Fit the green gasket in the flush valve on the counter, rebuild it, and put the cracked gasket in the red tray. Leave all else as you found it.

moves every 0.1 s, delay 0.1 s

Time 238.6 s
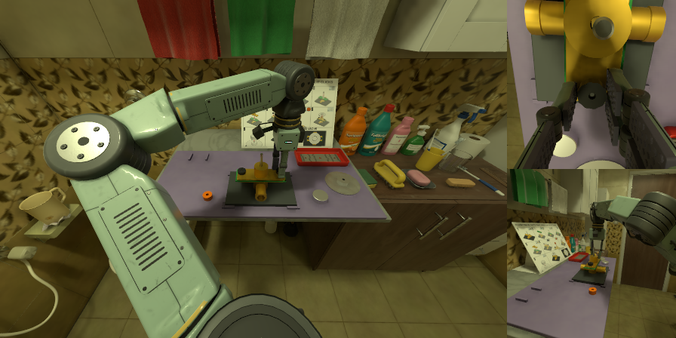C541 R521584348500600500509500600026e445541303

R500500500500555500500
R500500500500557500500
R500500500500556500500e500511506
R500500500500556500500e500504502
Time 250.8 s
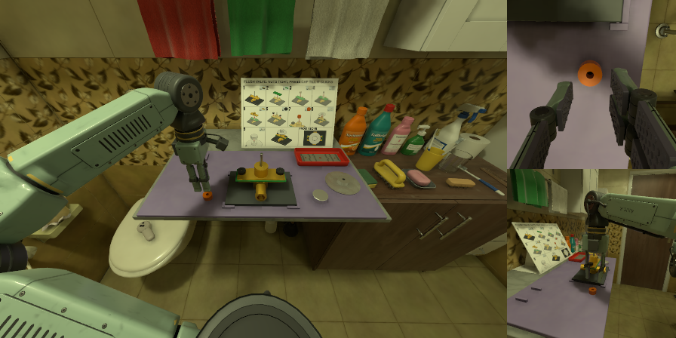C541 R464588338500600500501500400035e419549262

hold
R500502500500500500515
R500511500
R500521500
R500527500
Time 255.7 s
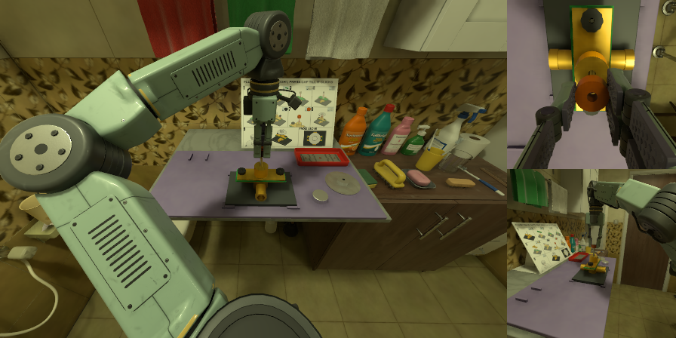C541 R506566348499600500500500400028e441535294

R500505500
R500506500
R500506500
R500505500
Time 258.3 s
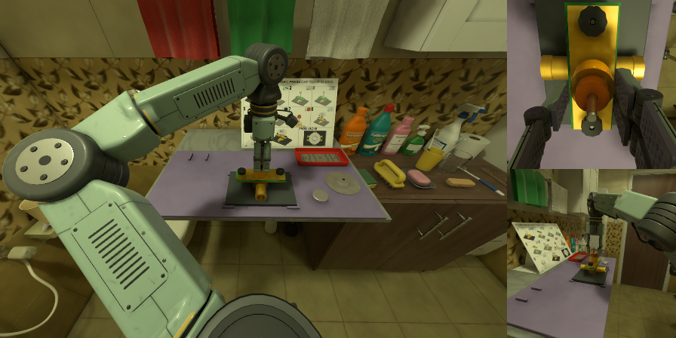C541 R506577348500600501500501400042e438540294

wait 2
R500487500500500500518
R500473500
R502464500
R505464500499500500500
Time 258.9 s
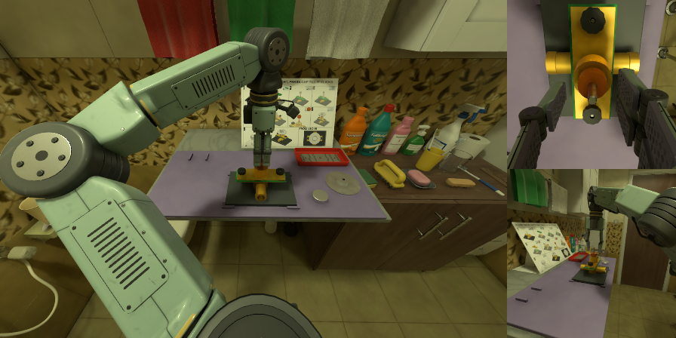C541 R506567348500600501500501400055e441536294

R513473501
R523486503
R536494504e524496521
R546498504e529502529
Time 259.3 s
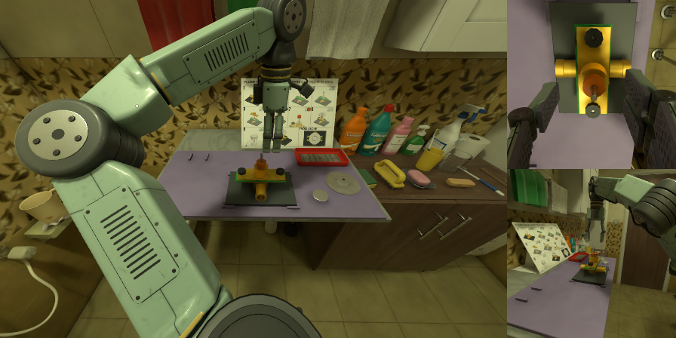C541 R516559349500600500500500400060e449532300

R551501505
R552501505
R551500505e538500524
R552500505501500499500e540507526
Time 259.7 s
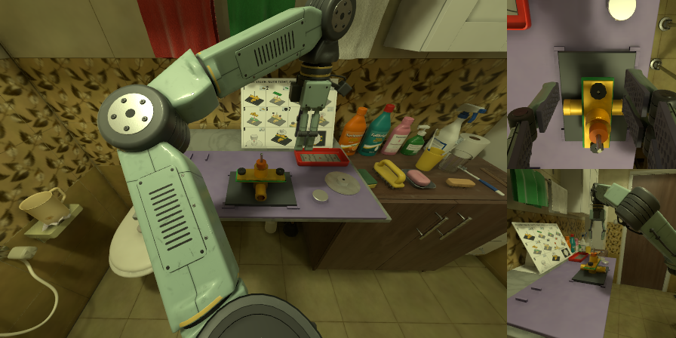C541 R536559351499600499500499400060e461531308

R552502505e542505522
R551504505
R550509505
R547516505
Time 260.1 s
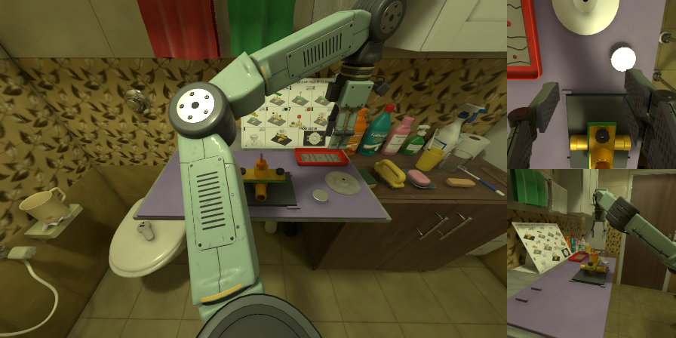C541 R561561354499600500500500400060e485532319

R542527504
R534535504
R524542503
R515545502
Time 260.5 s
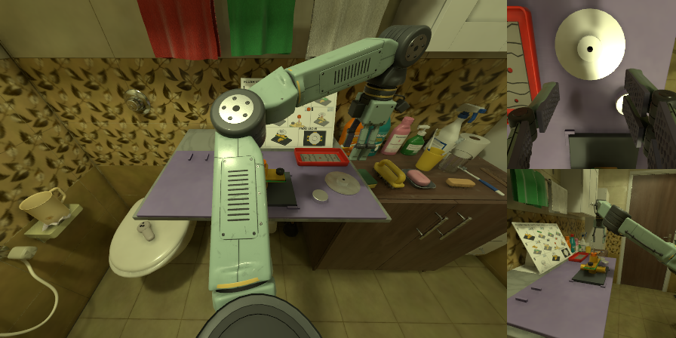C541 R577575355499600500500500400060e495538324

R508539501
R502527501
R500515500
hold
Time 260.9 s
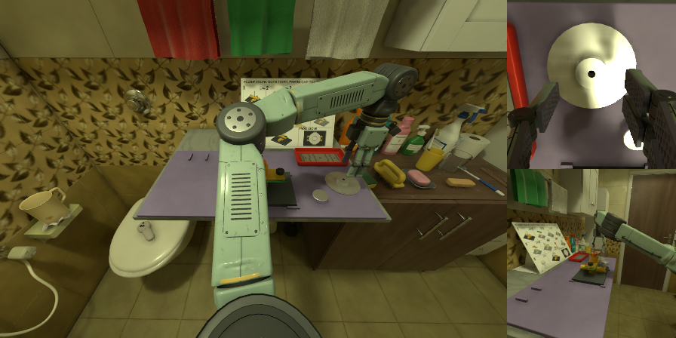C541 R579588356500600500500500400060e495543327

hold
hold
R500510500
R500521500
R499526500
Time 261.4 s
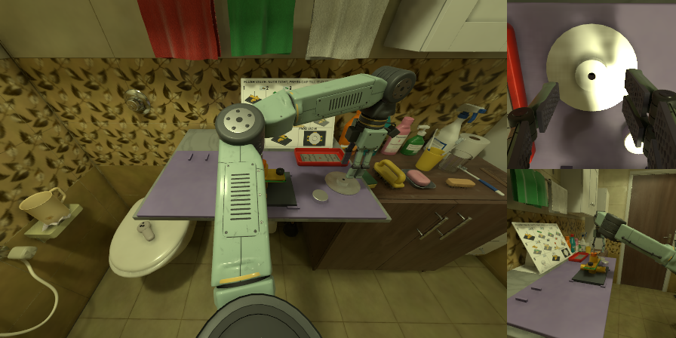C541 R579591356500600500500500400060e494545328

R499525501
R500518500
R500512500
R500506500
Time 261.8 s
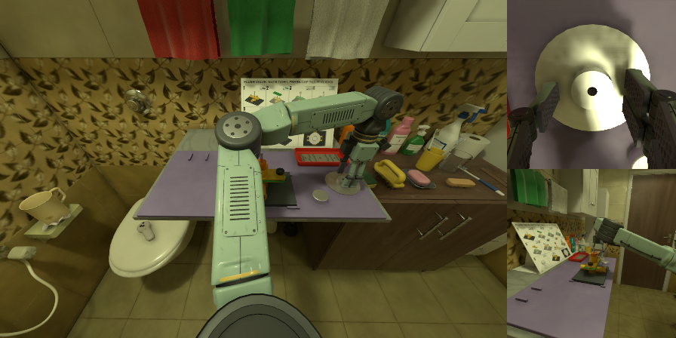C541 R579600355500600500500500400060e493549329

hold
hold
R500500500500500500463
hold
hold
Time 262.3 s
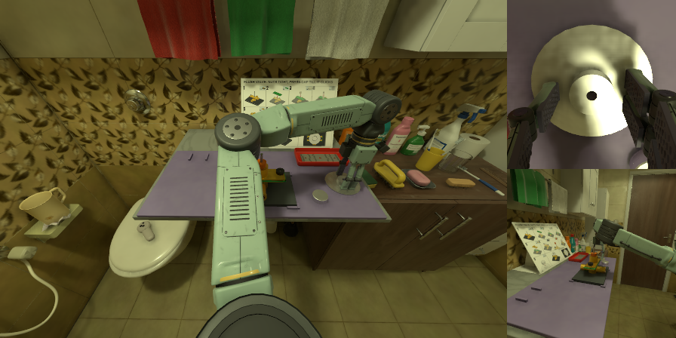C541 R579601356500600500500500400060e493549329

hold
hold
hold
hold
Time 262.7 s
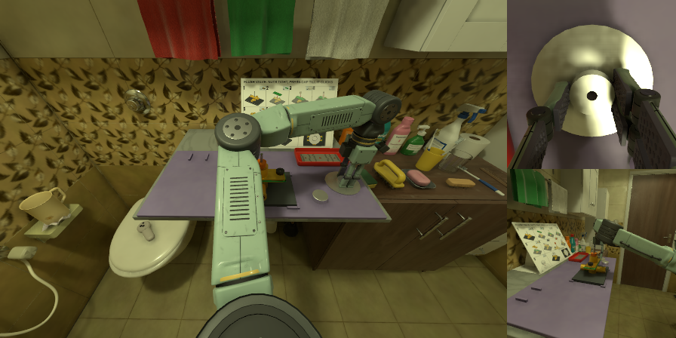C541 R579601356500600500500500400039e493549329

hold
hold
hold
hold
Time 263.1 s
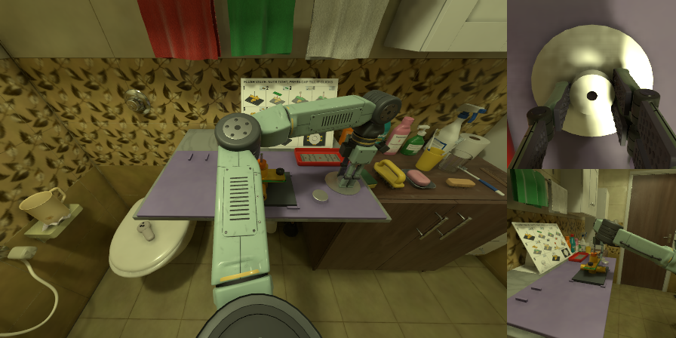C541 R579601356500600500500500400038e493549329

hold
R500485500
R500469500
R499456499
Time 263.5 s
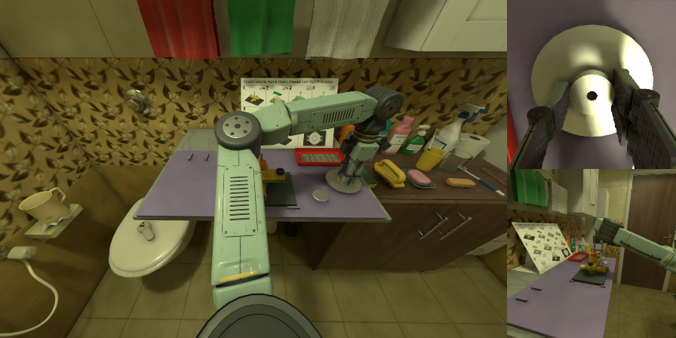C541 R579595356500600500500500400038e493546328

R498448500
R492446499
R485449498
R474453498
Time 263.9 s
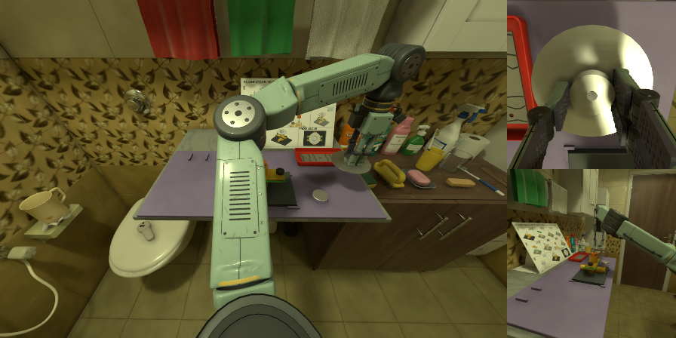C541 R575571355500600500500500400038e494537323

R464462497
R455472496
R448481495
R446491495
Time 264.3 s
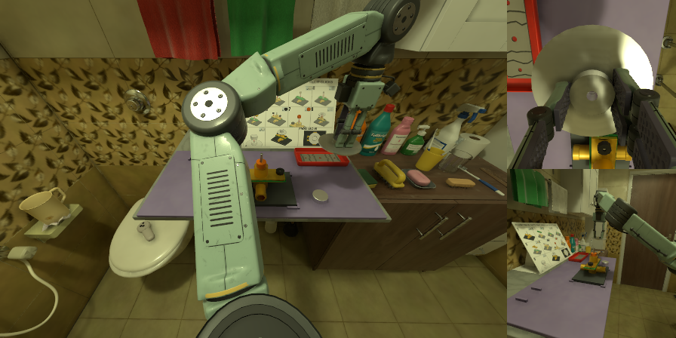C541 R556558353501600501500501400038e480532318

R446497495
R444500495
R444501494
R443501494
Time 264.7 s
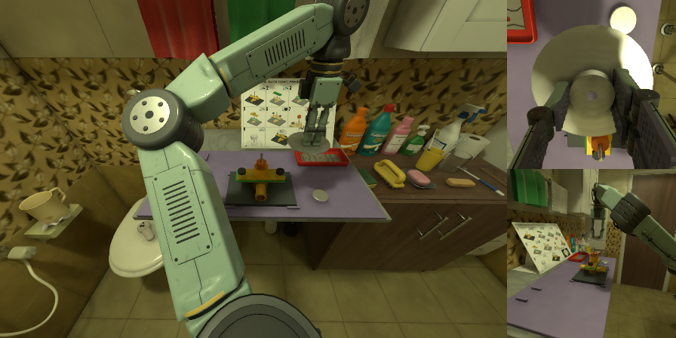C541 R535557351500600501500501400038e465533312

R445501495
R449501496
R455503496
R471509497
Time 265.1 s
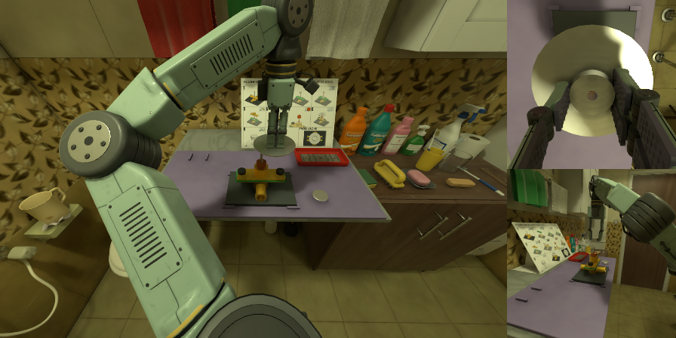C541 R510558349501600500500500400038e445539301

R485514499
R494510500
hold
hold
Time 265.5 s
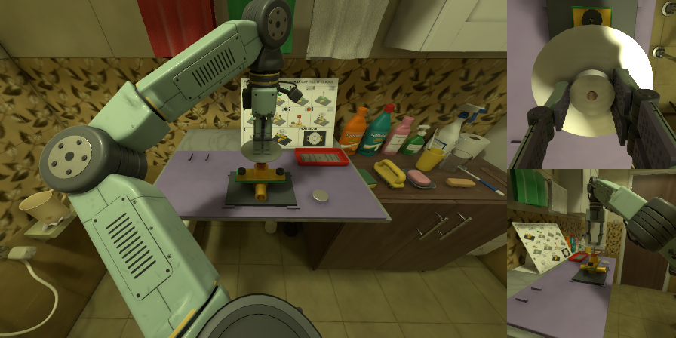C541 R506562348500600500500500400038e442542300

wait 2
R500501500
R500502500
R500504501
R500505501
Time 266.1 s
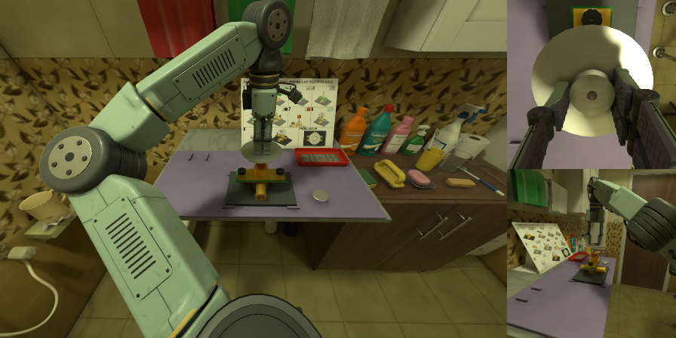C541 R506563348500600500500500400038e441542300

R500505500
R500505499
R500505500
R500505500
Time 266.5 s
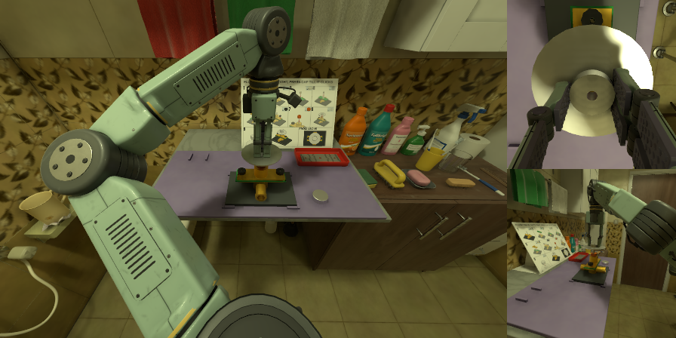C541 R506565348500600500500500400038e441543300

R500505500
R500506500
R500506500
R500505500
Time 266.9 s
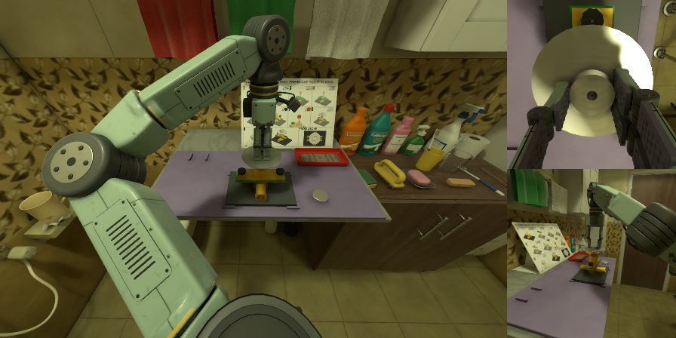C541 R506568348500600500500500400038e440545300

R500504500
R500505500
R500505500
R500505500
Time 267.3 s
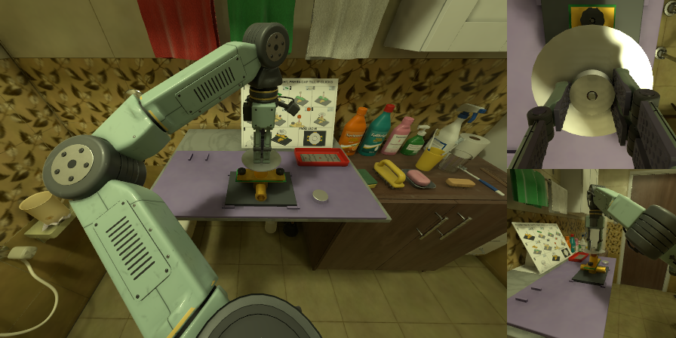C541 R506570348500600500500500400038e439546300

R500505500e499496496
R500505500e499493494
Re499496496
hold
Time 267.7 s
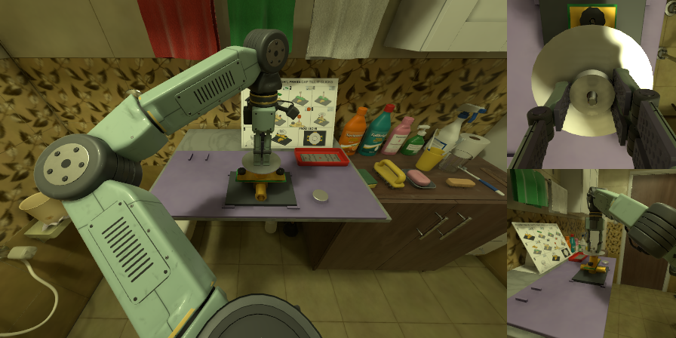C541 R506572348500600500500500400038e439544298

R500501500
hold
R500501500500500500514
hold
hold
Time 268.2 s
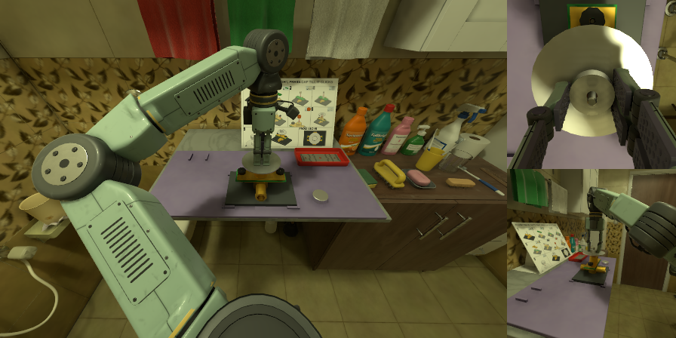C541 R506572348500600500500500400043e439544298

hold
hold
hold
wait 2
R500486500500500500516
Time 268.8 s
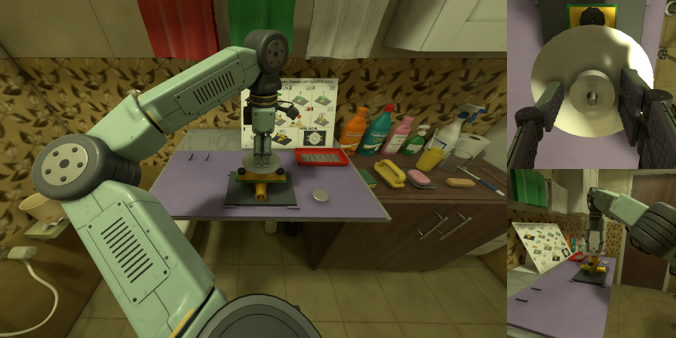C541 R506572348500600500500500400052e439544298

R501473500
R506470498
R513475497
R527486494
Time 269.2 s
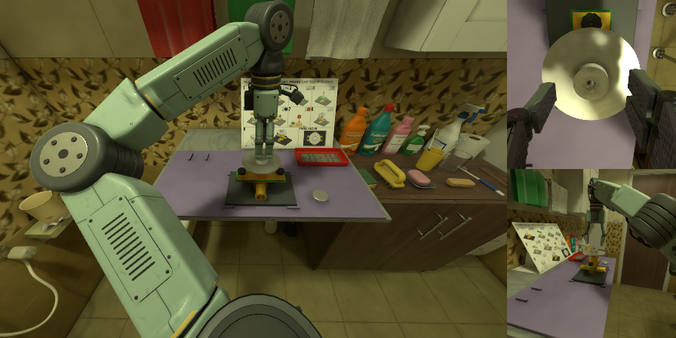C541 R509560348500600500500500400068e443538299

R540495491
R548500489
R551502489
R552507489
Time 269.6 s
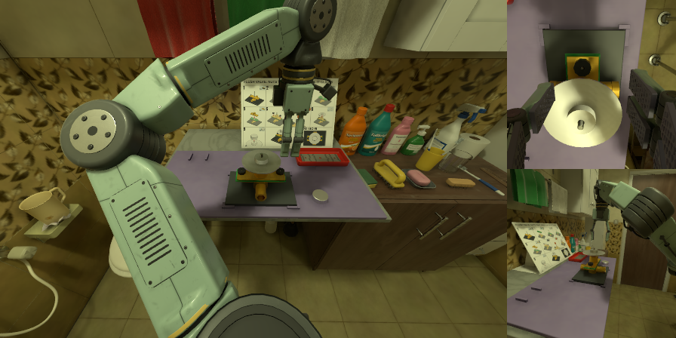C541 R528559343500600500500500400068e455533305

R550514489e529501521
R545524490e525513525
R538535492e519516522
R527543494
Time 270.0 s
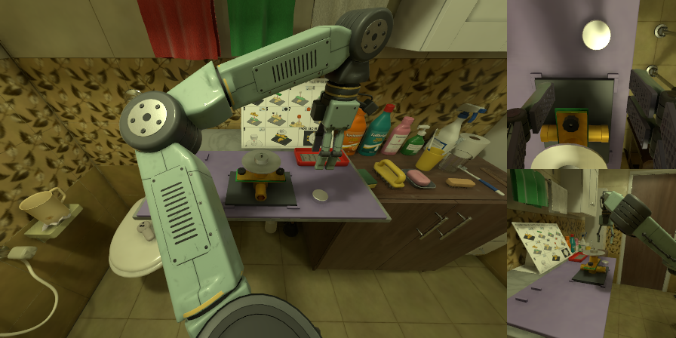C541 R548569339499600500500500400068e466535314

R518547495
R509539498
R503529500
R501516500
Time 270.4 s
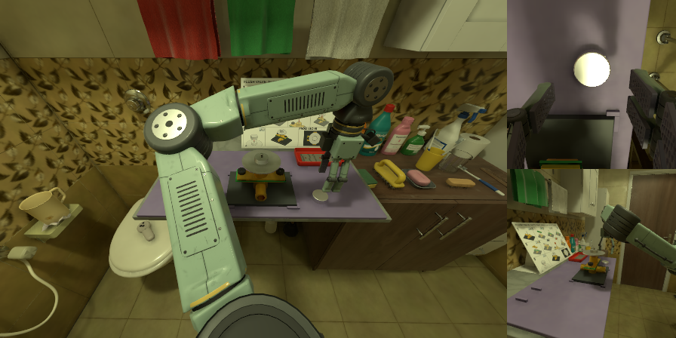C541 R553586338500600500500500400068e467542318

hold
hold
hold
R499511500
R499523499
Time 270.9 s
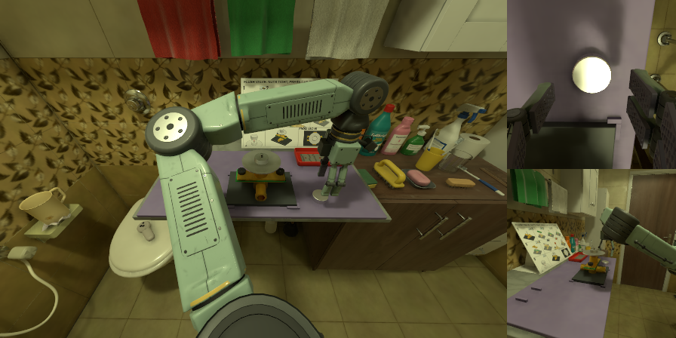C541 R554588338500600500500500400068e467542319

R499527500499499500500
R500526500
R500520500
R500513500
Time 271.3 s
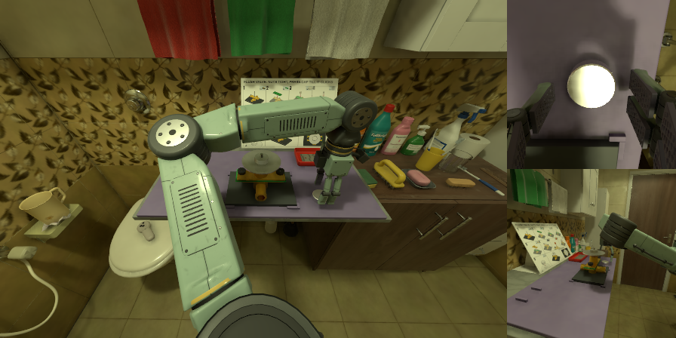C541 R553598338500600499501499400068e465547320

R500506500
hold
hold
hold
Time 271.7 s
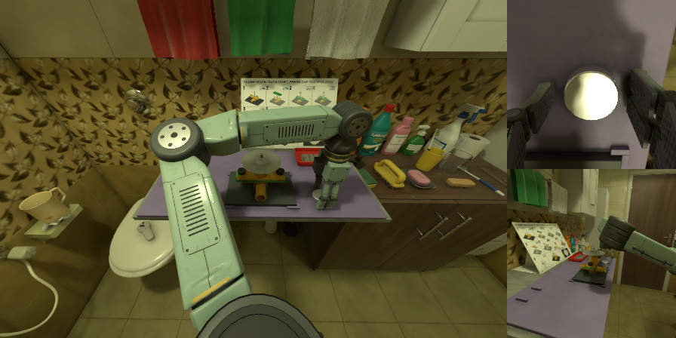C541 R553602338500600499501499400068e465548321

R500500500500500500463
hold
hold
hold
hold
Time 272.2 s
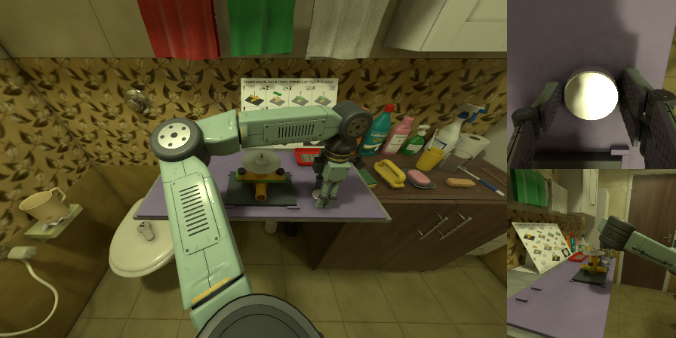C541 R553602338500600499501499400047e465548321

hold
hold
hold
hold
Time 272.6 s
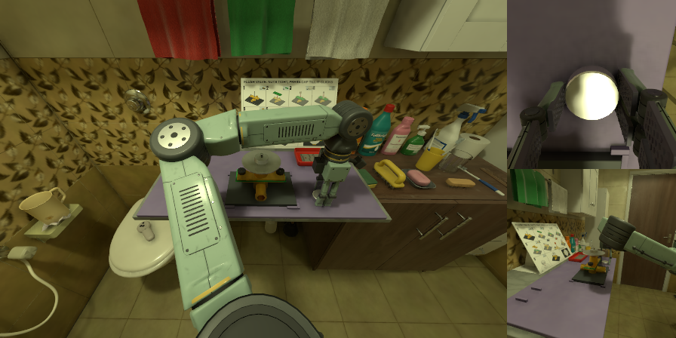C541 R553602338500600499501499400046e465548321

hold
hold
hold
R500486500
R500470500
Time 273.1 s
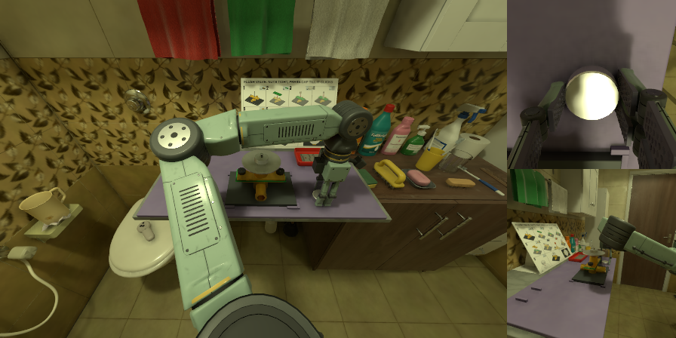C541 R553601338500600499501499400046e465547320

R499456500
R497448500
R492446502501501500500
R485449503
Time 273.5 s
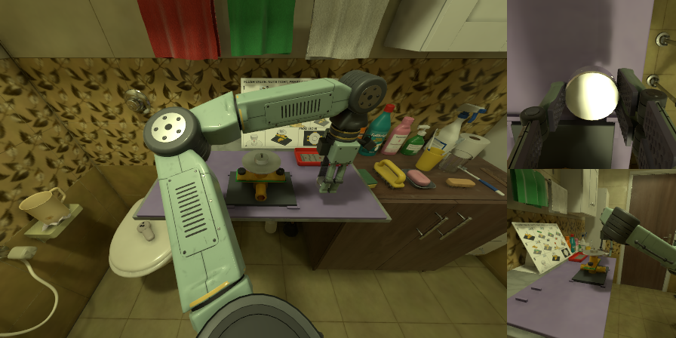C541 R552581338500600500500500400046e466539316

R475455506
R465461508
R456472510
R450482512
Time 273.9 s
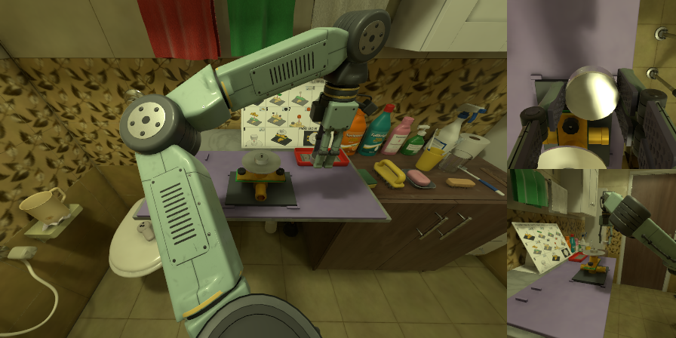C541 R540562341501600500500500400046e459535310

R447491512
R447497512
R450501512
R457503510e479507485
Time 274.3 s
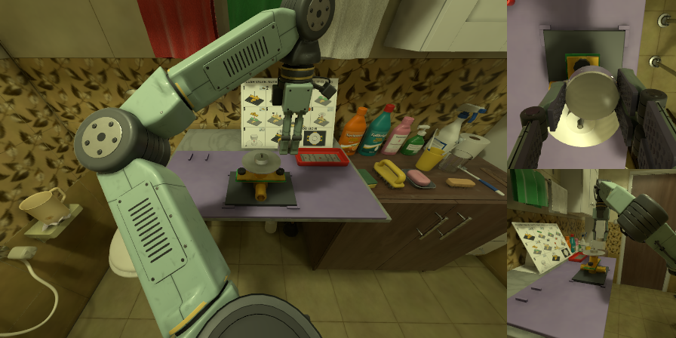C541 R517558346501600500500500400046e447540303

R471509507e484506488
R484513504
R494510502
hold
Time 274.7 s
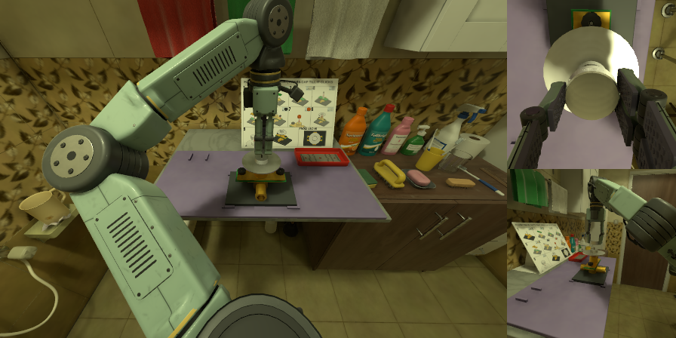C541 R506562348501600500500500400046e442542300

hold
hold
R501501500
R501503500
R500504500e499497497
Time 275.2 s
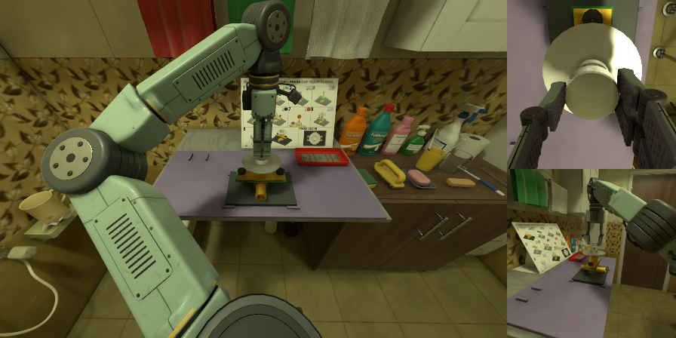C541 R506563348500600500500500400046e441543300

R500505500e498496495
R500505500e498496495
R500506500e498495494
R500506500e499496496
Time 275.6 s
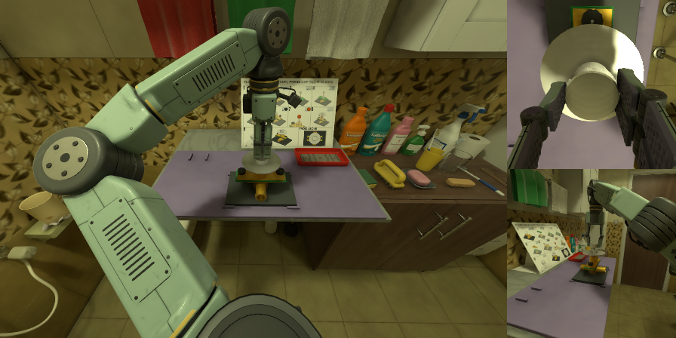C541 R506565348500600500500500400046e440541297

R500505500
R500505500
R500506500
R500506500
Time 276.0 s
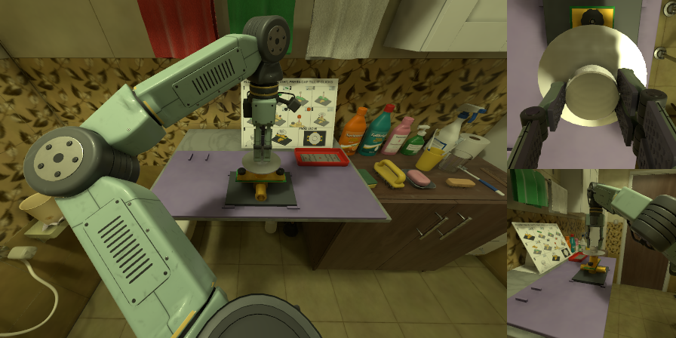C541 R506568348500600500500500400046e440541297

R500508500
R500509500
hold
hold
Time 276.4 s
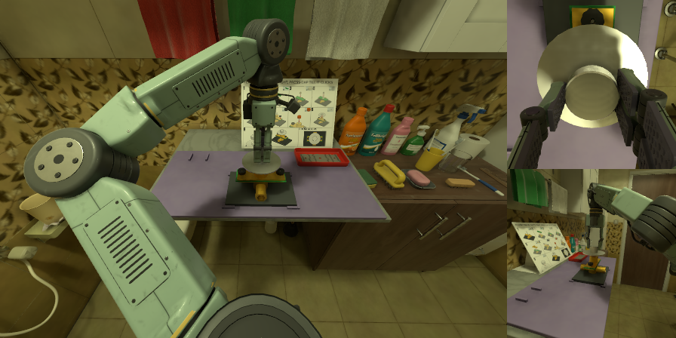C541 R506568348500600501500501400046e440541297

R500505500
R500502500
R500500500
R500499500
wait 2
R500499500499500500529
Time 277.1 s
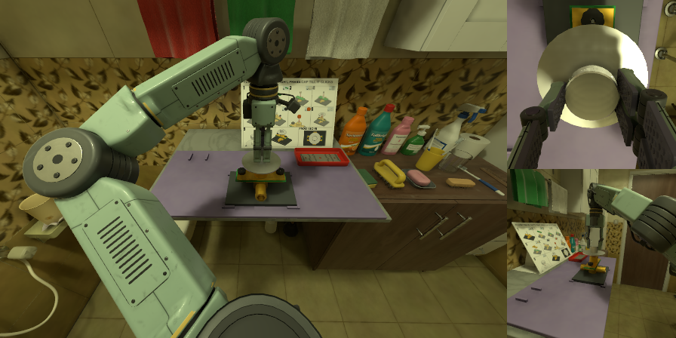C541 R506568348500600501500501400046e440541297

hold
hold
hold
hold
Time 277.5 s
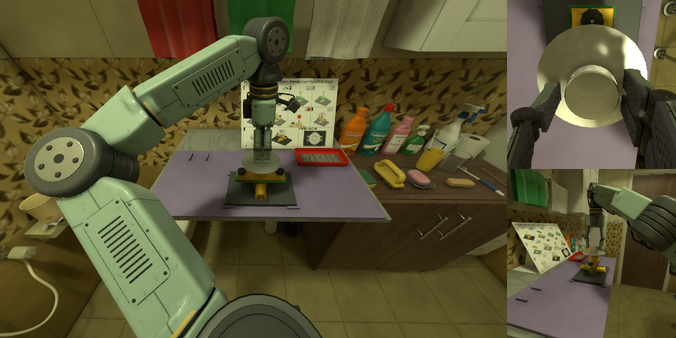C541 R506568348500600500500500400065e440541297

hold
hold
hold
R500492500
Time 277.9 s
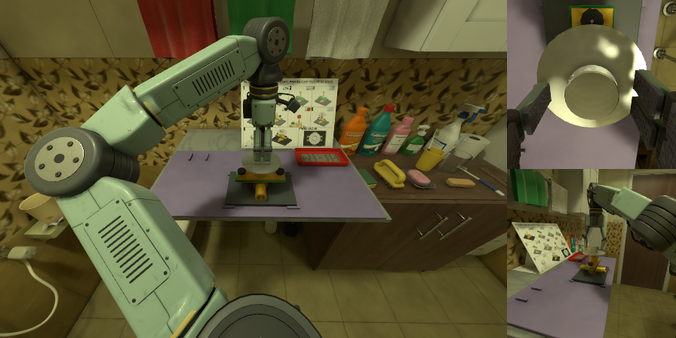C541 R506568348500600500500500400075e440541297

R500479500
R500468497
R500461491
R500463481e506477486
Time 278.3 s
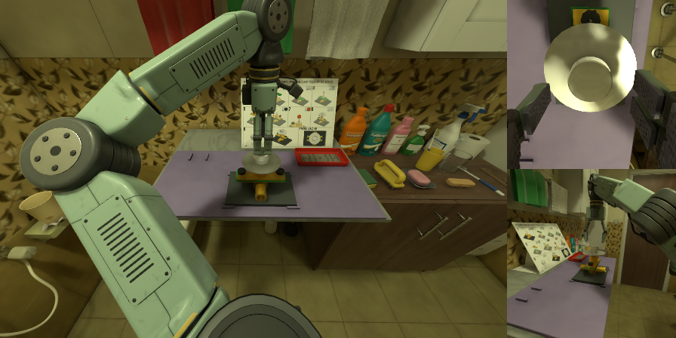C541 R506555347500600500500500400075e443535296

R501471468e499477476
R500481464e495483475
R499488468e494490479
R499495480e496495488
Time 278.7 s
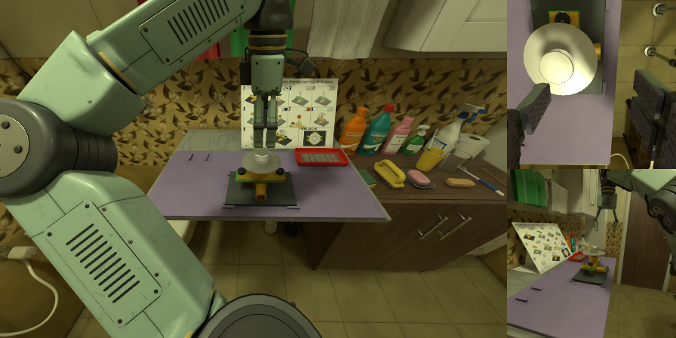C541 R506545333500600501500501400075e442527286

R500499492
hold
hold
hold
